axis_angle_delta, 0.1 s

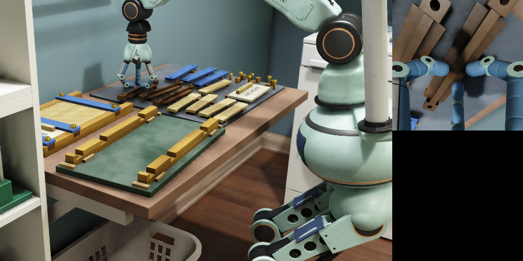R 561 -169 31, 0 0 -100, 95 -31 0, 26, tips 0 -21 133, 18 10 132, -18 11 133. Base. Camera 149 1415 550, 12 -92 -38, -99 -15 4

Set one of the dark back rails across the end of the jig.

position: 0.0 0.0 -0.7; rotation: -0.26 -0.95 0.16 0.1; gripper: 1.7; thumb: 0.0 0.6 0.0; index: -0.4 -0.2 0.0; middle: 0.4 -0.3 0.0
base: 0.0 0.0 0.0
